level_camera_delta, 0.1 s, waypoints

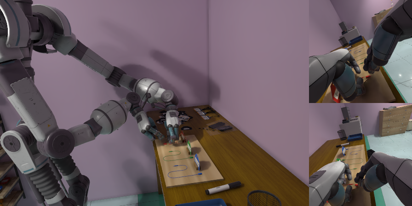R -11 486 1007, 64 77 -2, -15 11 -98, 0, tips 18 54 151, 34 55 153, 9 55 79. L 41 519 1005, -10 97 -22, -21 20 96, 5, tips 24 -40 133, 26 -77 135, 9 -54 93. Base. Camera 535, -2 28 96, 100 8 0

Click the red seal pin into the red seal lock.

R496494498502492508500t503496502i491508502m500499508 L503492505501500507501t500500500i499500500m500500500 B500500500
